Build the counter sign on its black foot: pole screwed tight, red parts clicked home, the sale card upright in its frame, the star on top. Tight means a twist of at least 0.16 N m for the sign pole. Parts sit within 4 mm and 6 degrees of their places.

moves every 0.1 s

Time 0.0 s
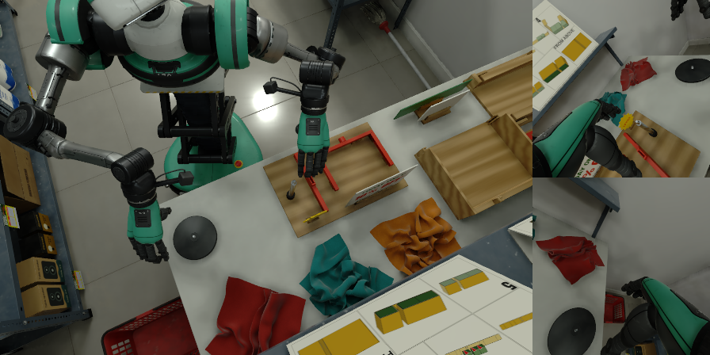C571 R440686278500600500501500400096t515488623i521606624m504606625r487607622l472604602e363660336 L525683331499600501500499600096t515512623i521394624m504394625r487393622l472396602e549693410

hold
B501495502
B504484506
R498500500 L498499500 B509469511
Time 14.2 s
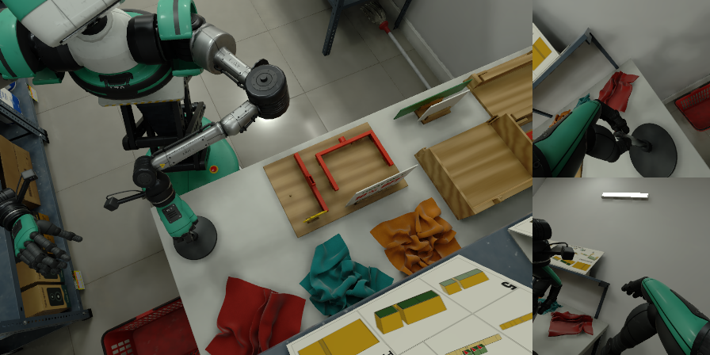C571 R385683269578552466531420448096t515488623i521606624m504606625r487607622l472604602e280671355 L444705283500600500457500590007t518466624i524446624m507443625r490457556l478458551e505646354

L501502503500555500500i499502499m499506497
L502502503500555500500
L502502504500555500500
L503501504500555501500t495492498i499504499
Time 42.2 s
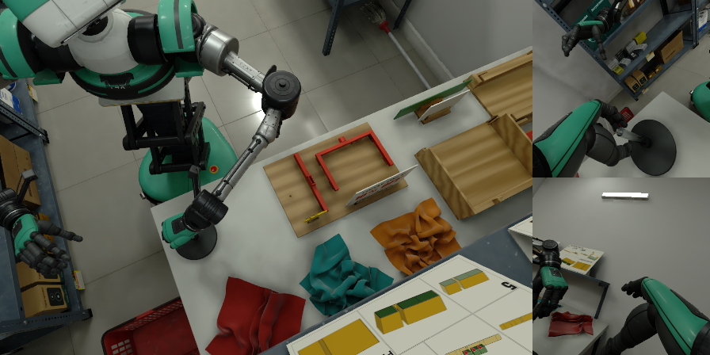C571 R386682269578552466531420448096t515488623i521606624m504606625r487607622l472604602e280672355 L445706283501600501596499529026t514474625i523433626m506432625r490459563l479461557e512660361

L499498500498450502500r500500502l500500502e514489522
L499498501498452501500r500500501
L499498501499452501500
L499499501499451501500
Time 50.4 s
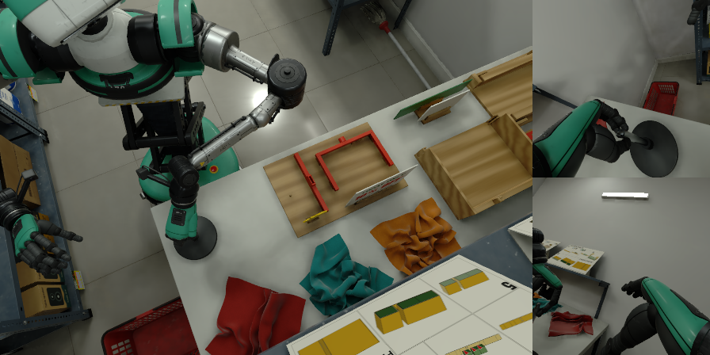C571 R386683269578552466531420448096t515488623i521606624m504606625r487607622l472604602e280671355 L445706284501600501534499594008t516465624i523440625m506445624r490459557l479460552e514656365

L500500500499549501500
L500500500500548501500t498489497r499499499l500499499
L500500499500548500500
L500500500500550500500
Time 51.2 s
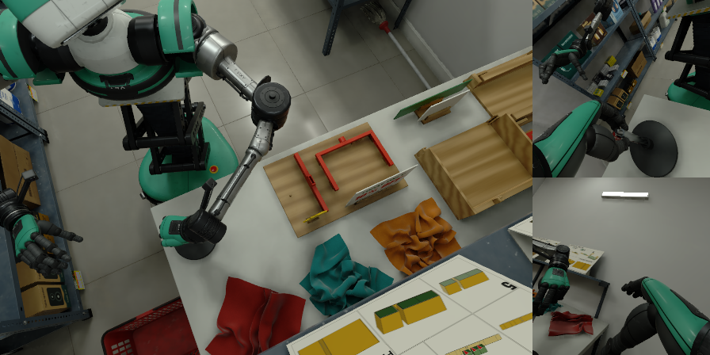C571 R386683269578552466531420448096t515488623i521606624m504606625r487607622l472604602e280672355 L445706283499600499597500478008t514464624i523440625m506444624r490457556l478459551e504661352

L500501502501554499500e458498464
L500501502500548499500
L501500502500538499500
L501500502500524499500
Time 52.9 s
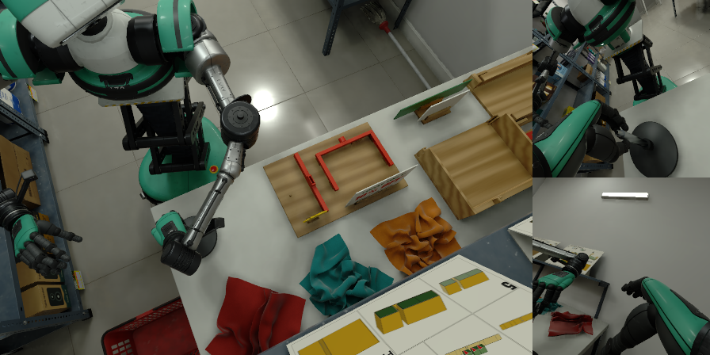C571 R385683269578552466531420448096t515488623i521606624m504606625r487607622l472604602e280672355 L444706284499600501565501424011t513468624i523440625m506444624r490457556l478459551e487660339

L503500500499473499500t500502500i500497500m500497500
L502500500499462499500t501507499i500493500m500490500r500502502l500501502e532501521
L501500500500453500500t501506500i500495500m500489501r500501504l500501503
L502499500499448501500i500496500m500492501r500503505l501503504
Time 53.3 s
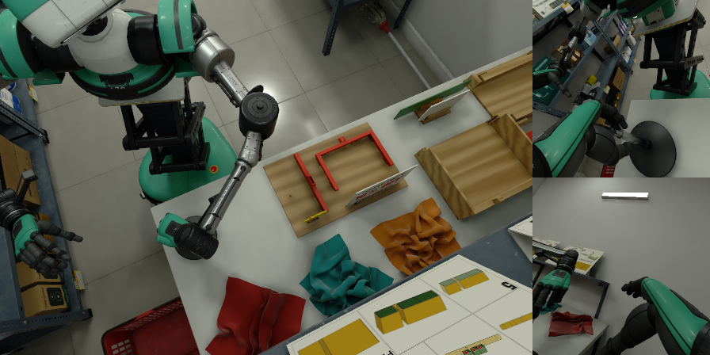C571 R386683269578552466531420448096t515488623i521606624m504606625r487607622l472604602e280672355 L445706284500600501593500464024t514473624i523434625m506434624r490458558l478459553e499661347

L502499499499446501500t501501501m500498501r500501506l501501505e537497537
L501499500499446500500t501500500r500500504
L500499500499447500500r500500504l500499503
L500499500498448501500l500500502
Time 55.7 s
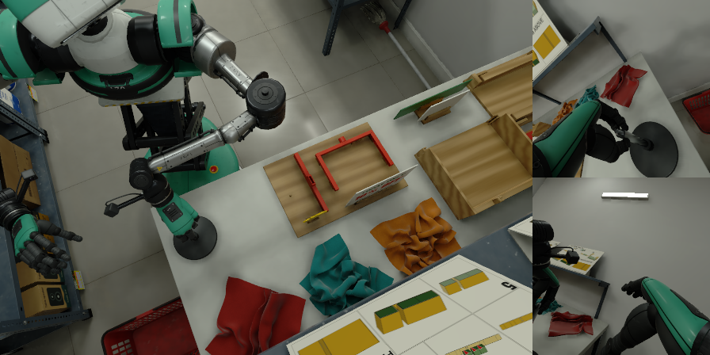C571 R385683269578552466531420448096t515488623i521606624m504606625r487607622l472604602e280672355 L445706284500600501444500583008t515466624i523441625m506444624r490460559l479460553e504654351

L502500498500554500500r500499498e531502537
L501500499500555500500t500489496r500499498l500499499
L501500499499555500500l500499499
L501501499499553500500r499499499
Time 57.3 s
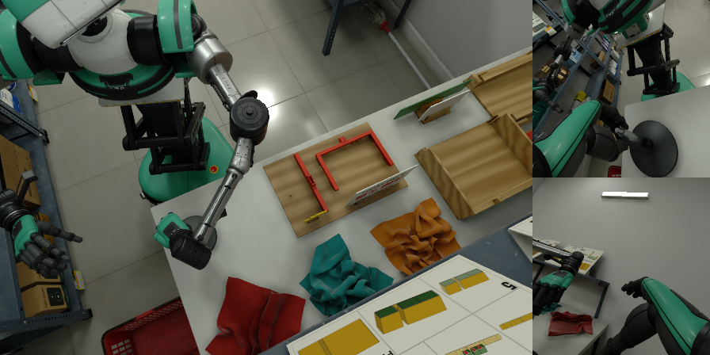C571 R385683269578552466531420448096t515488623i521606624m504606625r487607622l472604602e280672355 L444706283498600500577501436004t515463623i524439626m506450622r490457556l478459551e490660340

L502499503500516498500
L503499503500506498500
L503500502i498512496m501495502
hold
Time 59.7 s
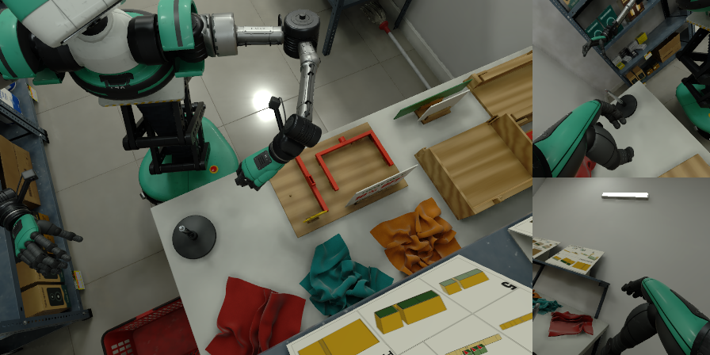C571 R386683269578552466531420448096t515488623i521606624m504606625r487607622l472604602e280672355 L498688318500600500590500543041t515481625i524425625m506425625r490460566l479461560e525655404

L557503537501473500500e494503557
L556505537501473500500
L556508537501473500500
L555511537501473499500
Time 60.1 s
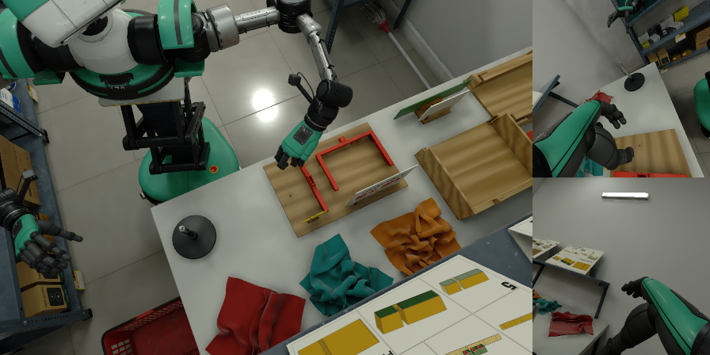C571 R386683269578552466531420448096t515488623i521606624m504606625r487607622l472604602e280672355 L521691334499600501566500575041t515481625i524425625m506425625r490460566l479461560e521656427

L555514536501473499500
L554517535500472500500
L552521535500471500500
L550526534501469500500e484501526
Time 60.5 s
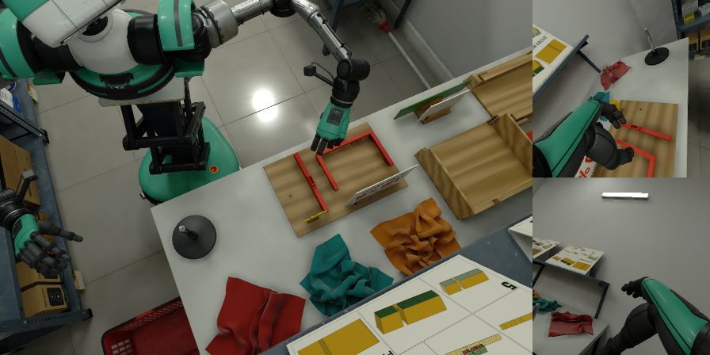C571 R386683269578552466531420448096t515488623i521606624m504606625r487607622l472604602e280672355 L541697347499600501536500593041t515481625i524425625m506425625r490460566l479461560e514655441

L547531531501467500500e486501521
L542537527500466499500
L535541523500466499500
L525542516500468499500
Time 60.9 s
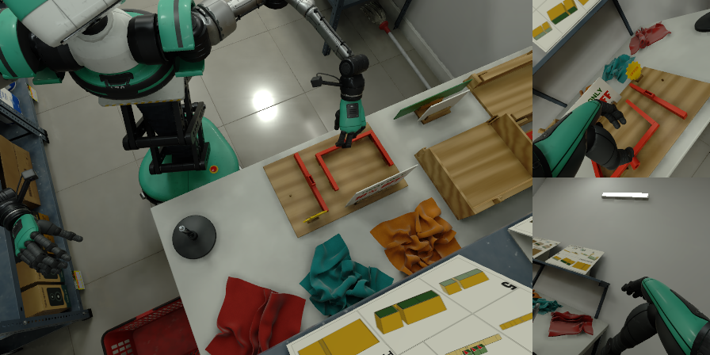C571 R386683269578552466531420448096t515488623i521606624m504606625r487607622l472604602e280671355 L560714360498600501482499598041t515481625i524425625m506425625r490460566l479461560e509655449

L517538510500473499500
L509529505500481499500
L504519502500488500500
L500509500
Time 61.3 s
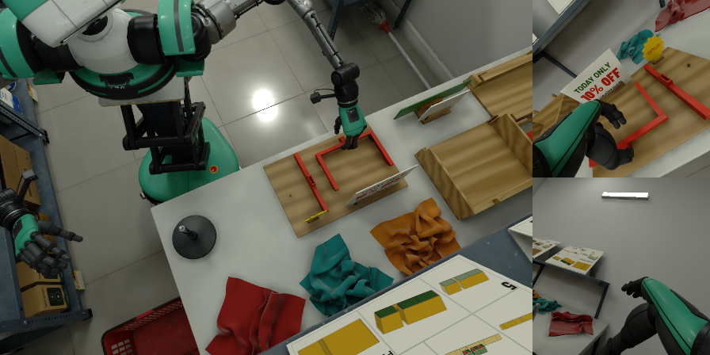C571 R386683269578552466531420448096t515488623i521606624m504606625r487607622l472604602e280671355 L564725362498600501459498591041t515481625i524425625m506425625r490460566l479461560e508652449

L499503499
L499500499500500499500
hold
hold
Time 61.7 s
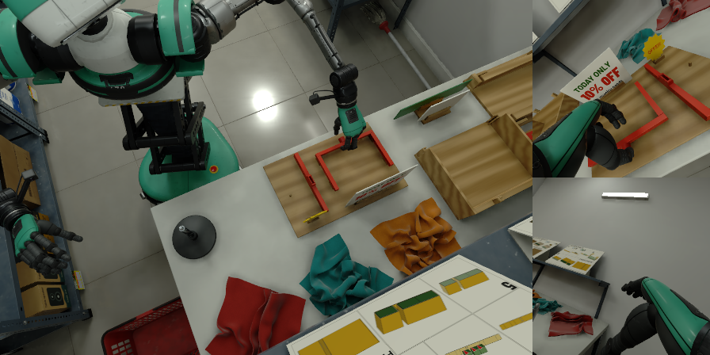C571 R386683269578552466531420448096t515488623i521606624m504606625r487607622l472604602e280671355 L564725362498600501458499591041t515481625i524425625m506425625r490460566l479461560e508651449

L500500500500500500500
hold
hold
L500500500
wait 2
L500501499
L501505498
L502511497499500499500t500496500i500502500m500503500
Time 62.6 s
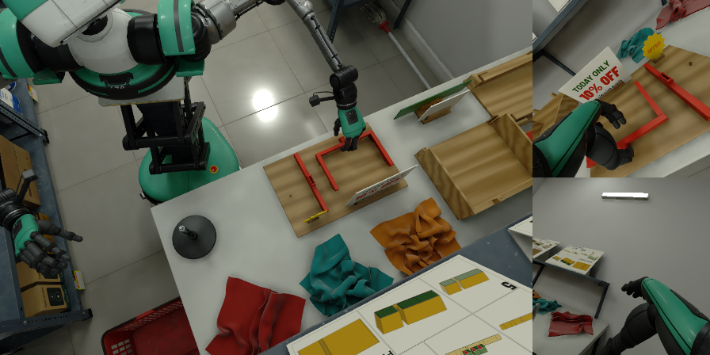C571 R386683269578552466531420448096t515488623i521606624m504606625r487607622l472604602e280671355 L564727361498600501458499591041t515481625i524425625m506425625r490460566l479461560e509652448

L502518497t500494500i500504500m500505500
L502522497499501499500t500494500
L501519498t500495500i500504500m500505500
L500513500t500495500i500504500m500505500
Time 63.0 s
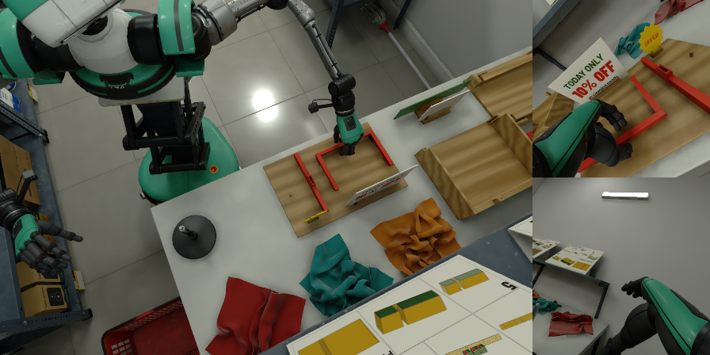C571 R386683269578552466531420448096t515488623i521606624m504606625r487607622l472604602e280671355 L565734360500600499459500591030t515475625i524429625m506430625r490460566l479461560e511654446

L500506500t500495500m500505500
Lt500495500i500504500m500505500
Lt500495500i500504500m500505500
Lt500496500m500505500
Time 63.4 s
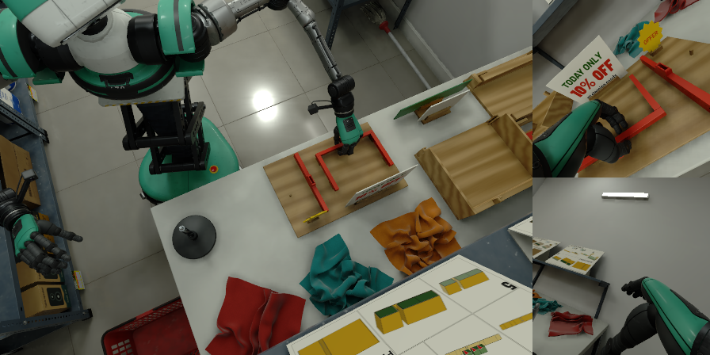C571 R386683269578552466531420448096t515488623i521606624m504606625r487607622l472604602e280671355 L565736360500600499459500591019t515469625i524434625m506437625r490460566l479461560e511654446

Lt500495500i500504500m500505500
Lt500495500i500504501m500505500
Lt500495500m500505500
Lt500500499i500505500m500501500
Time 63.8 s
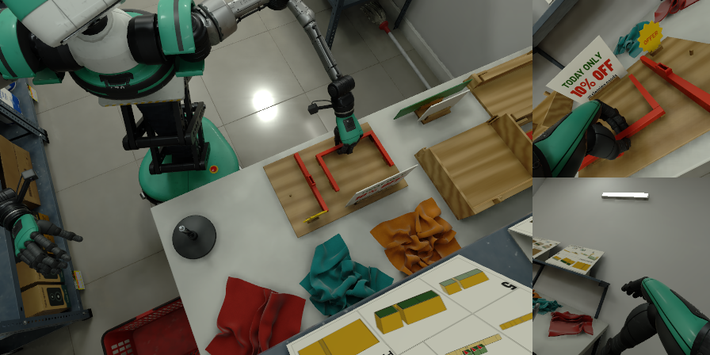C571 R386683269578552466531420448096t515488623i521606624m504606625r487607622l472604602e280671355 L565736360500600499459501591011t515466625i524439626m506442626r490460566l479461560e511654446

Lt500500499i500507499m500500499
hold
L500497500t500497499i500501499m500502499
L500492500t501491498i499501499m500504499r500500499l500499499
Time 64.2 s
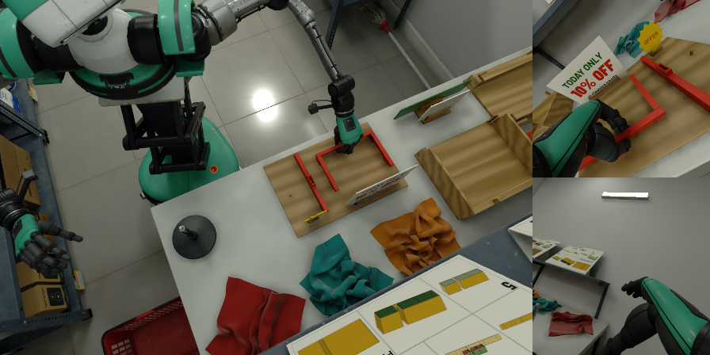C571 R386683269578552466531420448096t515488623i521606624m504606625r487607622l472604602e280671355 L565736360500600499459501591010t515467625i524443625m506442625r490460566l479461560e511654446

L500485501t501485496i499504498m500506498r500500497l500500497e496499505
L500480501t501484495i498506498m500507497l501500497e495498506
L500479500i498507498m499508497r500500497l501500497e496497505
L499482500t501487496r500500497l501499497e497497504
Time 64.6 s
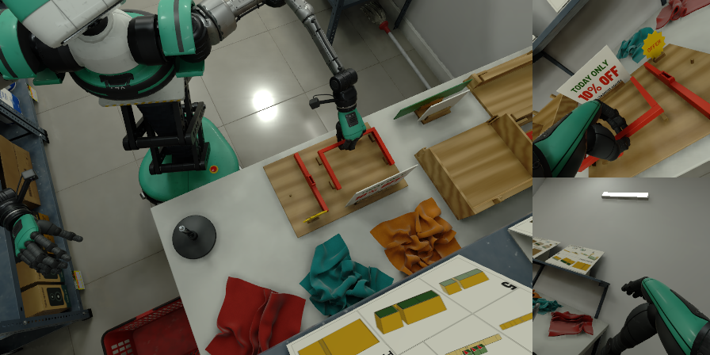C571 R386683269578552466531420448096t515488623i521606624m504606625r487607622l472604602e280672355 L564728360500600499459500591007t515464624i523441625m506442626r490460563l479461556e509653448

L500489500m499509496r500500497
Lr500500497l500500498
Lm500508496r500500497l500500498
hold
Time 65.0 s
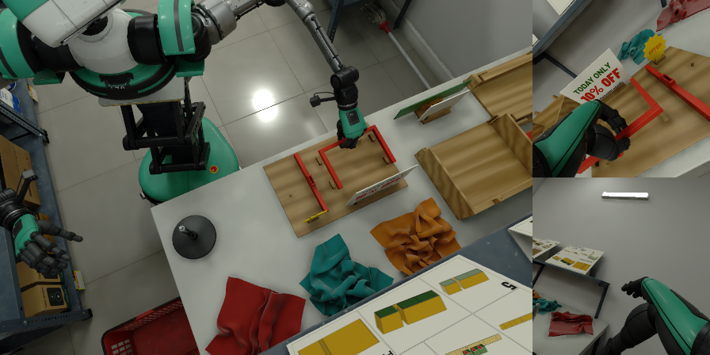C571 R386683269578552466531420448096t515488623i521606624m504606625r487607622l472604602e280672355 L565726360500600499459500591007t515464624i523442625m506442626r491460559l479460554e509653448

L500498500r500499497l500499498
L499493500
L499486498
L498475495r499499499l500499499
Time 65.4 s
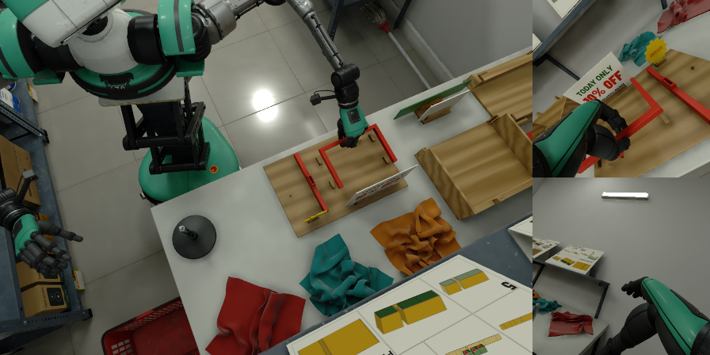C571 R386683269578552466531420448096t515488623i521606624m504606625r487607622l472604602e280672355 L565723360500600499459501591007t515464624i523442625m507442626r491459557l479459552e509652449

L496464491
L493452486
L491444481r500498499
L487442476499500499500e504493493
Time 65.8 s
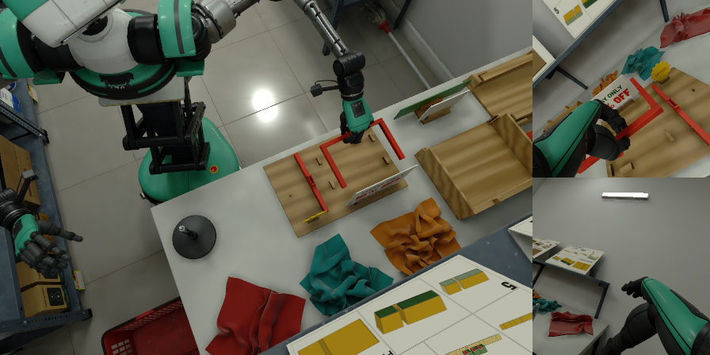C571 R386683269578552466531420448096t515488623i521606624m504606625r487607622l472604602e280672355 L561702353500600499459501591007t515464624i523442625m507442626r490457556l478459551e509648448

L484443471e507495490
L481446467496499498500e508496488
L478449464494500497500
L474452463492500496500
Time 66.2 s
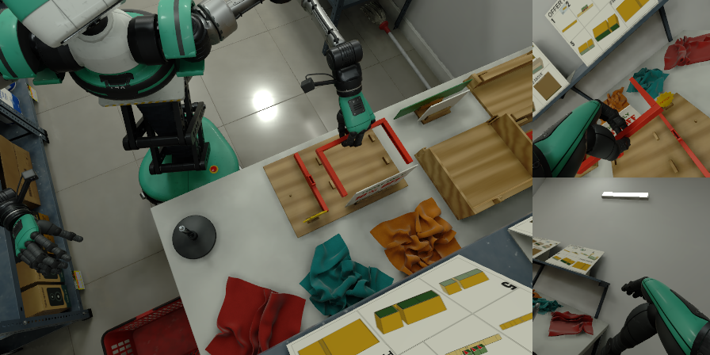C571 R386683269578552466531420448096t515488623i521606624m504606625r487607622l472604602e280672355 L553680339504600493458508591007t515464624i523442625m507442626r490457556l478459551e512646444

L471454462490500495500
L468459461488500494500
L465462461486500493500
L462466460486499493500e510503483
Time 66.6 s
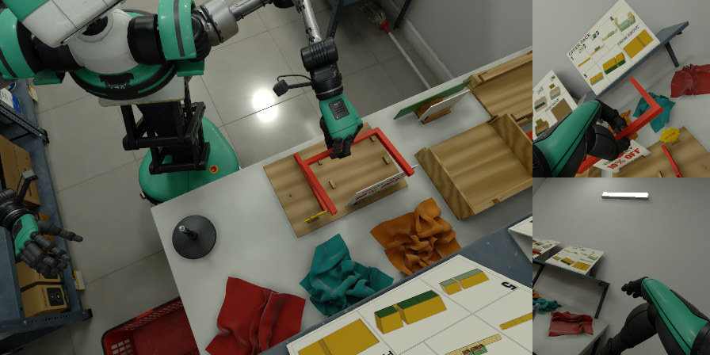C571 R386683269578552466531420448096t515488623i521606624m504606625r487607622l472604602e280672355 L542665324511597479459524588007t515464624i523442625m507442626r490457556l478459551e515645438

L458469460485499493500t500487496i500506498m499509496e512505478
L454473460485500492500e513506474
L452477462485500492500
L448483463485500492500
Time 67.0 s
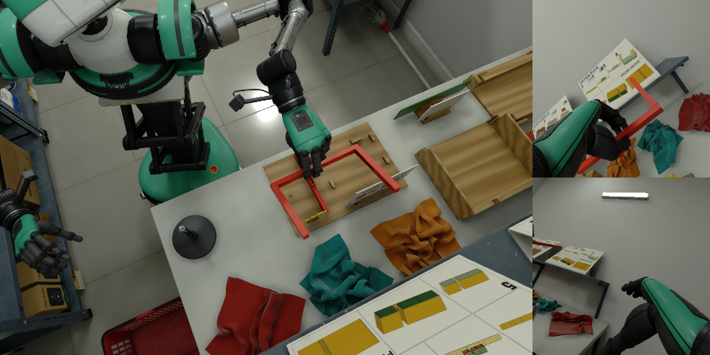C571 R386683269578552466531420448096t515488623i521606624m504606625r487607622l472604602e280671355 L524653307522589460462546581007t515465624i524442625m506443626r490457556l478459551e520647427

L446487464484500492500
L444492467484500492500
L442497470484500492500
L440503474484499491500
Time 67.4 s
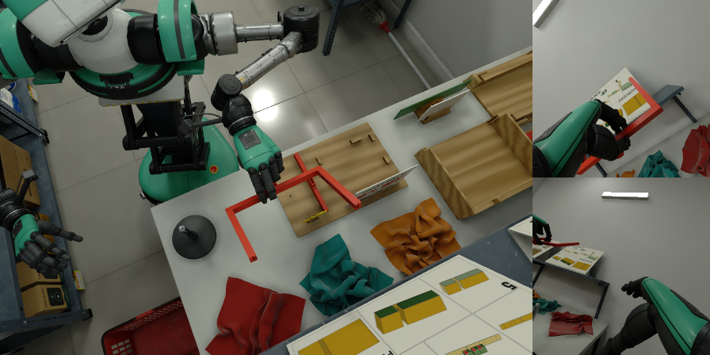C571 R386683269578552466531420448096t515488623i521606624m504606625r487607622l472604602e280671355 L498649291532573439470569566007t515465624i524442625m506443625r490457556l478459551e525653406

L439508477484499491500
L439515480484500491500
L439520483483500490500e480535438
L440526488483499490500e475536444
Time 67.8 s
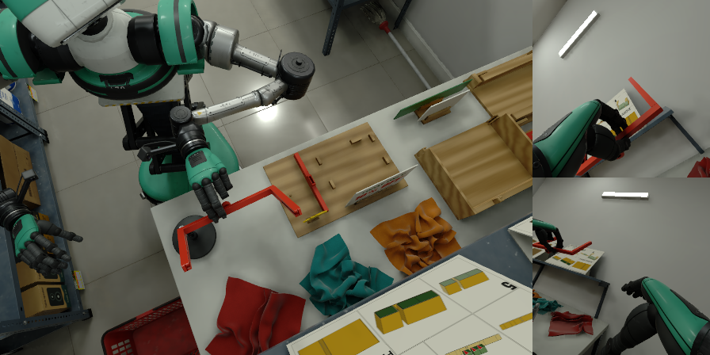C571 R386683269578552466531420448096t515488623i521606624m504606625r487607622l472604602e280671355 L472656282541552425479585548007t515465624i524442625m506443625r490457556l478459551e520666379

L442531491482499490500e470537451
L446537495482500490500e467538461
L450542498482500490500e466537469
L456547500482500490500e467535477
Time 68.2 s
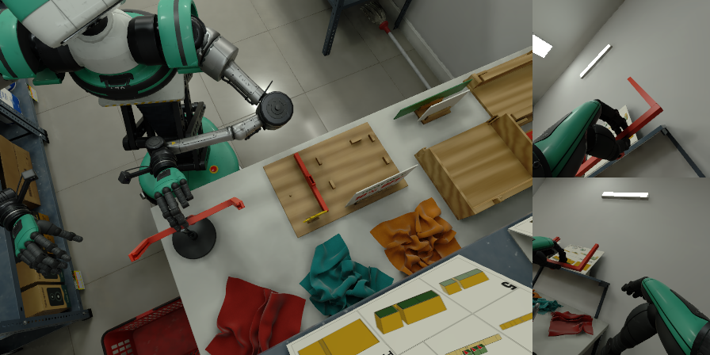C571 R386683269578552466531420448096t515488623i521606624m504606625r487607622l472604602e280672355 L451671280547526415491597525007t515465625i524442625m506443625r490457556l478459551e507682362

L463550501482500489500e468533484
L472547502483500490500e472534494
L481540502486500492500e476533503
L489529501490500495500e483525506
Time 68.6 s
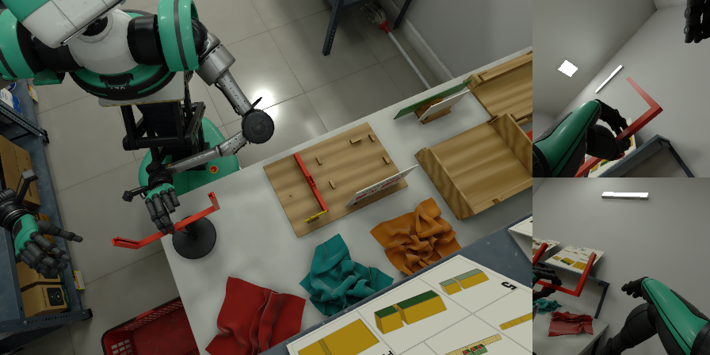C571 R386683269578552466531420448096t515488623i521606624m504606625r487607622l472604602e280672355 L440688281549500413503600502007t515465625i524442625m506444625r490457556l478459551e495696359

L495518501494500496500e490516505
L498508500497500498500e496508503
L500503500
hold
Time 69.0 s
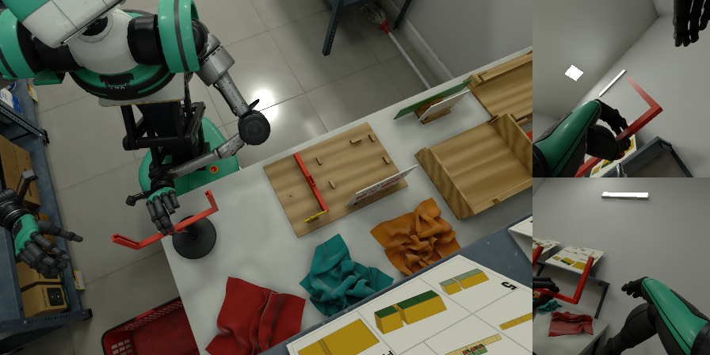C571 R386683269578552466531420448096t515488623i521606624m504606625r487607622l472604602e280672355 L439691281549496413506600498007t515465625i524442625m506444625r490457556l478459551e492700360

hold
hold
L500499500
L500498500
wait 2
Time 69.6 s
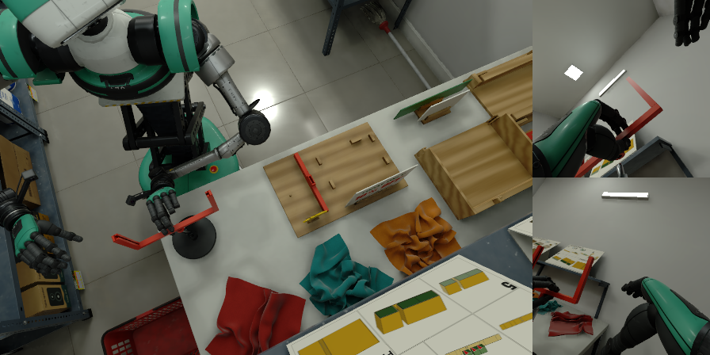C571 R386683269578552466531420448096t515488623i521606624m504606625r487607622l472604602e280672355 L439691281549496413506600498007t515465625i524442625m506444625r490457556l478459551e493700360

hold
L499501502500501499500
L498502503501502497500
L498503504501502496500
L498504503
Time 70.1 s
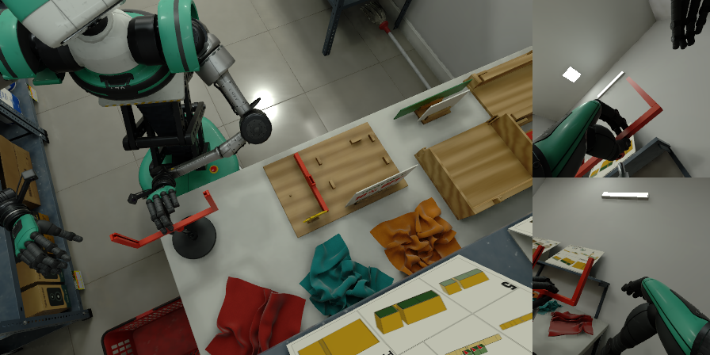C571 R386683269578552466531420448096t515488623i521606624m504606625r487607622l472604602e280672355 L438692282547495412509600499007t515465625i524442625m506444625r490457556l478459551e494700361

L499506502500501498500i499505498m499508495
L500507501
L500508500
L500508500
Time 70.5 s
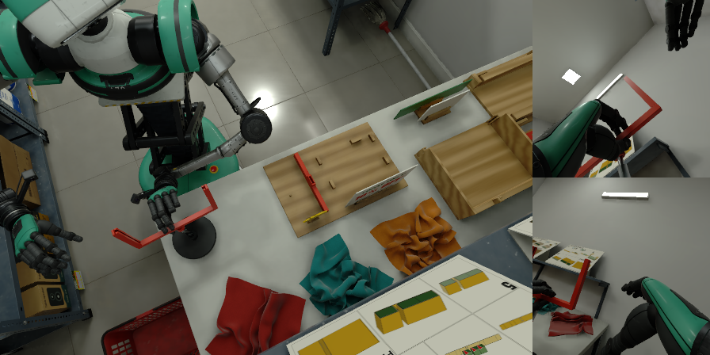C571 R386683269578552466531420448096t515488623i521606624m504606625r487607622l472604602e280672355 L438695283546494411510599499007t515466625i524442625m505445624r490457556l478459551e493701361

L500508500
L500508500
L500507500
L500506500
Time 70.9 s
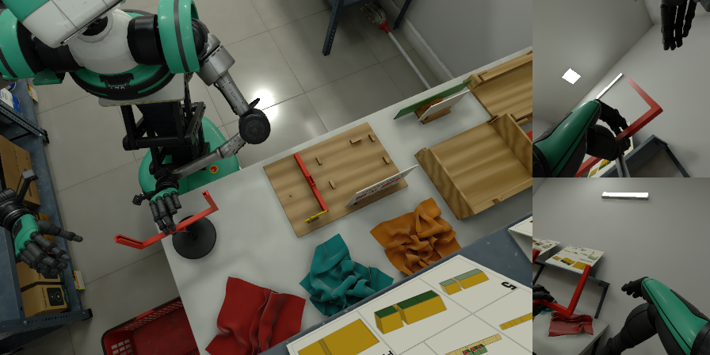C571 R386683269578552466531420448096t515488623i521606624m504606625r487607622l472604602e280672355 L438698282546494412510599499007t515465625i524442625m505444624r490457556l478459551e493702362

hold
hold
hold
L499502502t500494498i499504499m500505498
L498503504t500501500i500501500m500501500
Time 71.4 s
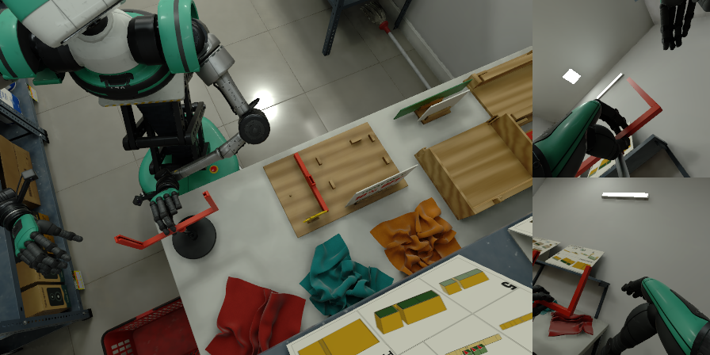C571 R386683269578552466531420448096t515488623i521606624m504606625r487607622l472604602e280672355 L438699282546494412510599498008t515464624i524440626m505442625r490457556l478459551e492702362

L498503505i500499500m500499500
L497502508t500502500i500499499m500499499
L497502514t500503500i500499499m500500499e501508511
L500503520t500504500i500499499m500499499
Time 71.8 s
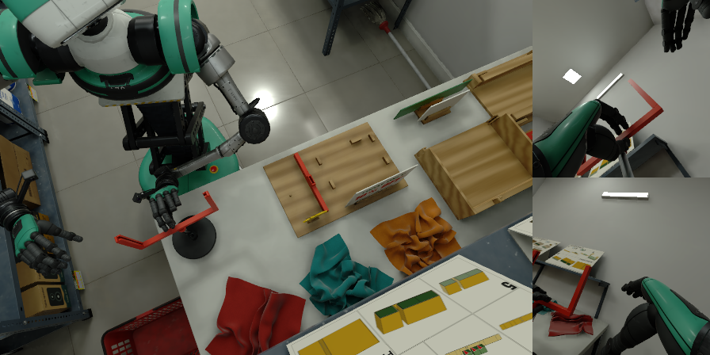C571 R386683269578552466531420448096t515488623i521606624m504606625r487607622l472604602e280672355 L437699285546494412510599499012t515465624i525437626m505439626r490457556l478459551e492704364

L510502522t500506500i499497500m500496500r500502504l500501502
L520500521t500497500i499503500m501502500r500503510l501502509
L526500519t500495500i499505500m501504500
L528500518t500495500
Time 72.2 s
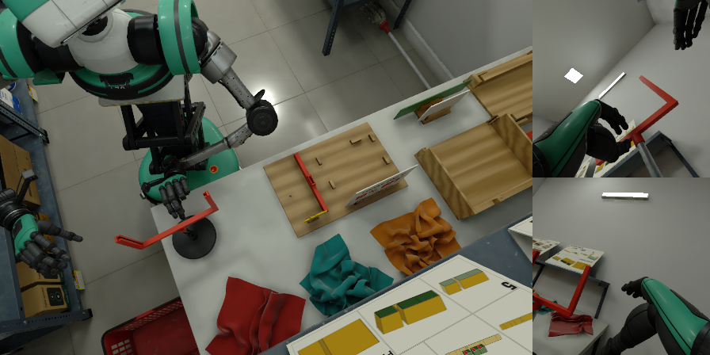C571 R386683269578552466531420448096t515488623i521606624m504606625r487607622l472604602e280672355 L442700293546495411510599499015t515468624i524437625m506438625r490460562l479460556e499703371

L528500516t500495500i500505500m500505500r500500502
L527500514t500496500i500505500m500505500
L525500513t500496500i500505500m500505500
L523499511t500495500i500505500m500505500
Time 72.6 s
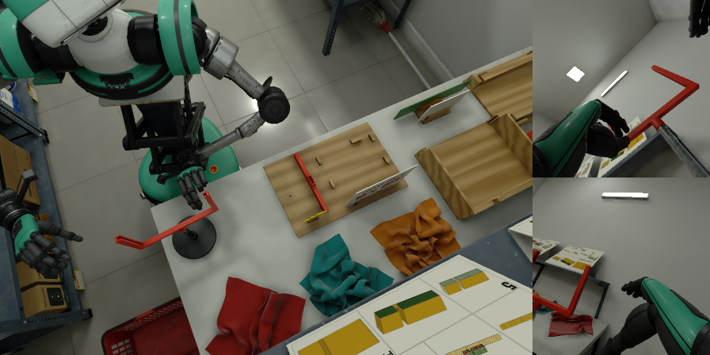C571 R386683269578552466531420448096t515488623i521606624m504606625r487607622l472604602e280672355 L455700300546494411510599499001t515461624i524445625m506446625r490460566l479461560e508697379

L520500506t500498500i500503500m500501500
L517500501t500495498i500503499m500502499r500500499l500500499
L512500495t500493497i499504498m500504498r500500497l500500497
L509499492t500493498
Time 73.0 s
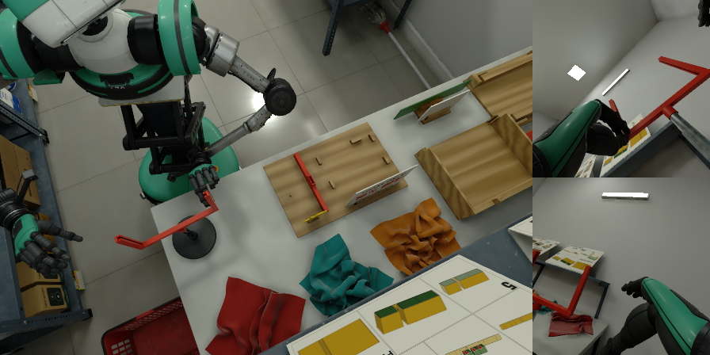C571 R386683269578552466531420448096t515488623i521606624m504606625r487607622l472604602e280672355 L462700301546494411510599499000t515457624i524448625m506448625r490460565l479461559e512694382

L507499489i499503499r500500497
L507499489r500500497l501500498
L507500488r500500497l501500498
L507500488r500500497l500500498
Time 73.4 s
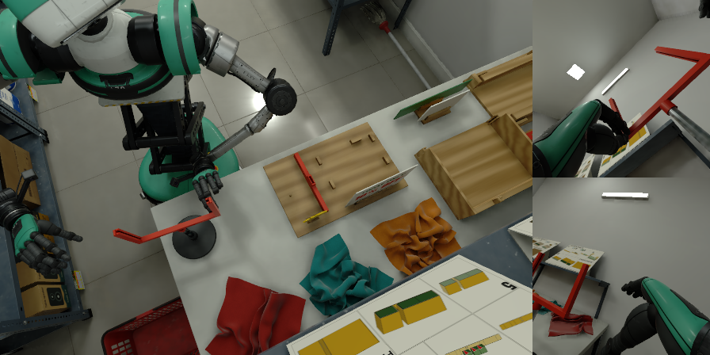C571 R386683269578552466531420448096t515488623i521606624m504606625r487607622l472604602e280672355 L465700297546494411510599499000t515457624i523449625m507449625r490460561l479460556e512693381

L506500490r500499497l500500498
L504500492l500500498
Ll500499498
Lr499499499
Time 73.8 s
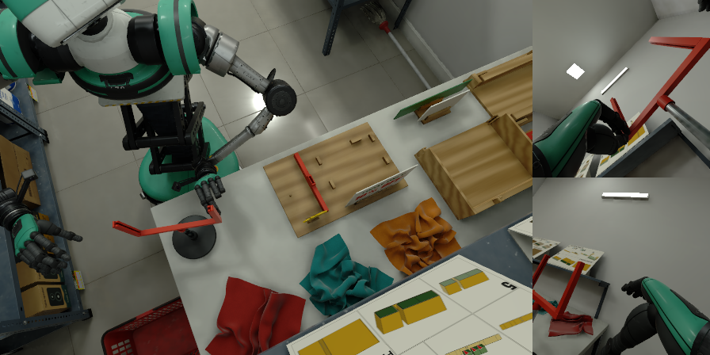C571 R386683269578552466531420448096t515488623i521606624m504606625r487607622l472604602e280672355 L467700294546494411510599499000t515457624i523449625m507449625r490459558l479460553e512693381

Ll500499499
Lr500499499l500499499
Lr500499499
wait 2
L500500502t502486495i499506498m499506497r500500501l501500501
L499500506502500501500t503476488i497512495m499511494
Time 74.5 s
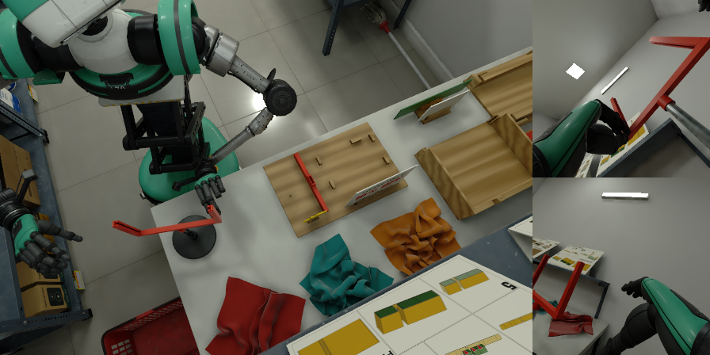C571 R386683269578552466531420448096t515488623i521606624m504606625r487607622l472604602e280672355 L467700294546494412510599499000t515456624i524448625m506449625r490458557l478459552e512693381

L502499511506500503500t504470484i496515493m498515492r500499500l501500500
L510498514510500505500t504471484i496515493r500499499l500500499
L526496510516500508500t503471484i496516492r500499498l500500498
L541495503521499511500t504471484i498517492
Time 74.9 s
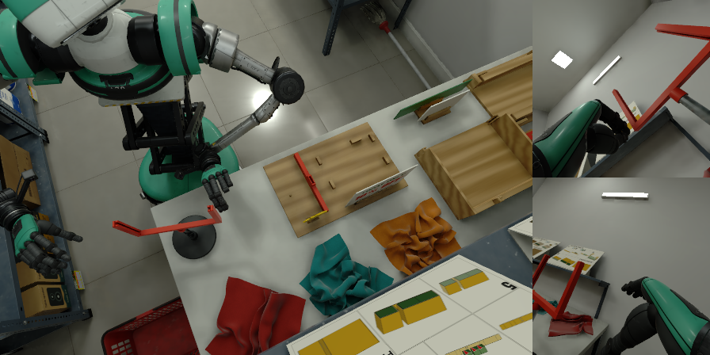C571 R386683269578552466531420448096t515488623i521606624m504606625r487607622l472604602e280672355 L474700298546515412501598517000t516453623i526450625m507451624r490457557l478459552e517687387

L554494493524499513500m498513492
L562493485524500513500i493512494
L567492480522500512500i495515493m498513492
L568492479521499511500
